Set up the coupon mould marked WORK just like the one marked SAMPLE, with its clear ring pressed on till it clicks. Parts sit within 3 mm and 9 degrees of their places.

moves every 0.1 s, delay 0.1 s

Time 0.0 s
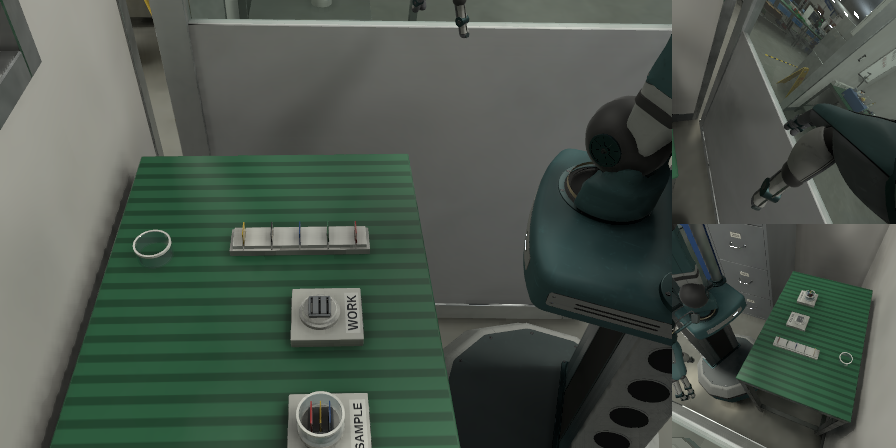C545 R544624497501600500442500581096t515488623i521606624m504606625e612546406

hold
B495500506
B482500521
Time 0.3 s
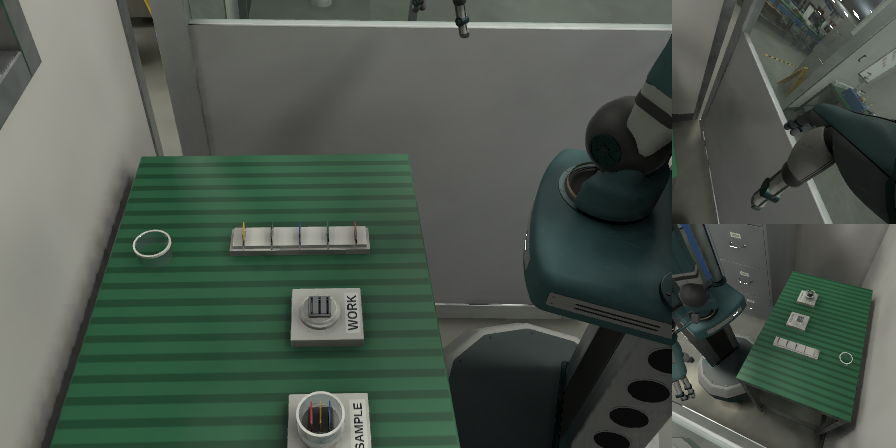C545 R543624497501600500442500581096t515488623i521606624m504606625e612546407

B467499539
B458498552
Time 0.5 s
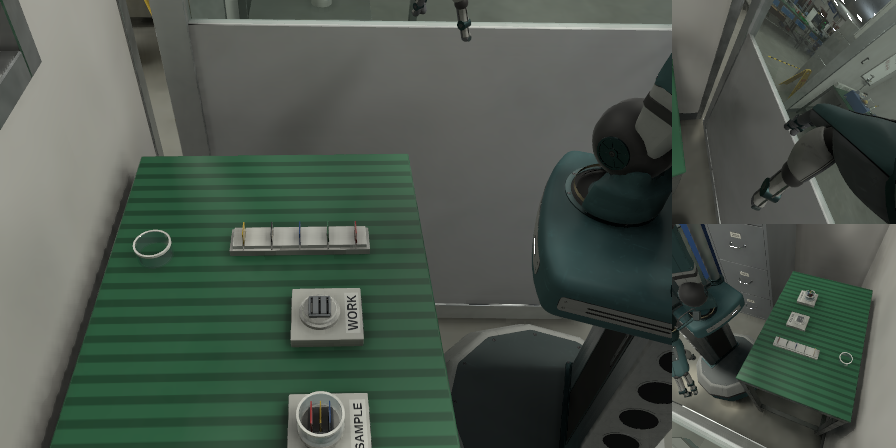C545 R545624493501600500439501579096t515488623i521606624m504606625e615546405

R501499499 B457498553
B463498544
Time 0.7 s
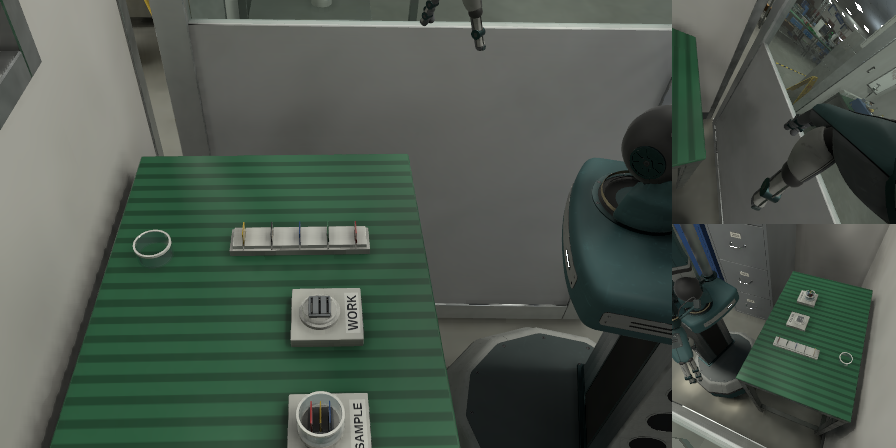C545 R548623483501600500432500573096t515488623i521606624m504606625e624546403

B476499529
hold
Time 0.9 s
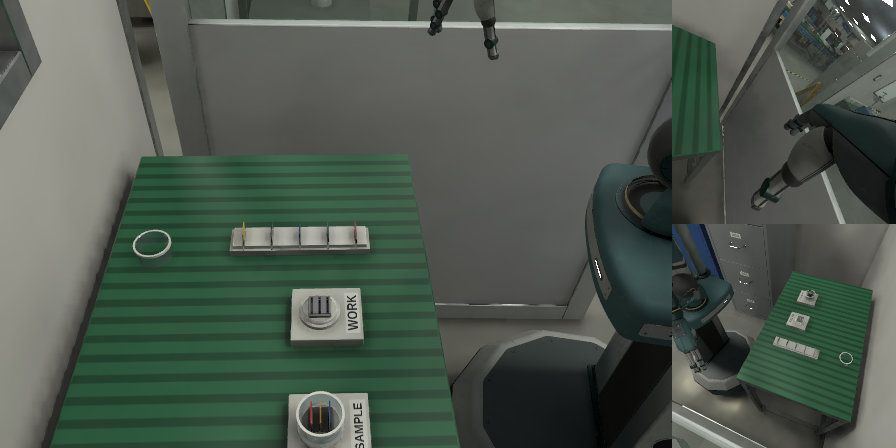C545 R551623476501600500428500569096t515488623i521606624m504606625e633546400

R497502501
R498501501
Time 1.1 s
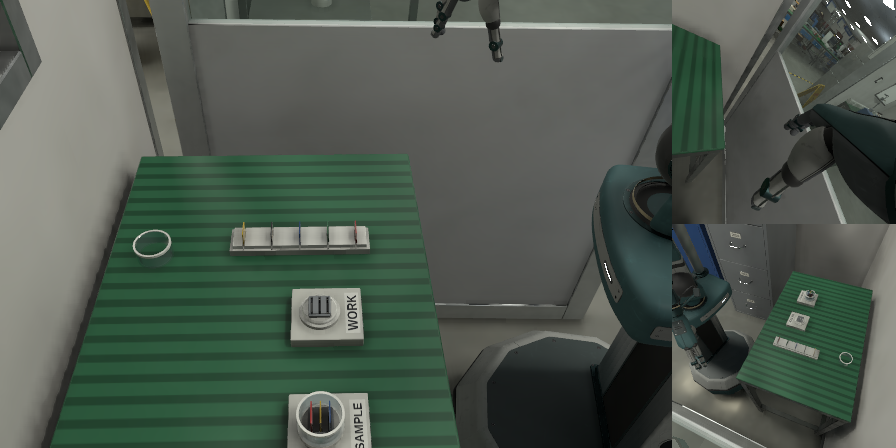C545 R551624476501600500427500568096t515488623i521606624m504606625e636546400

hold
hold
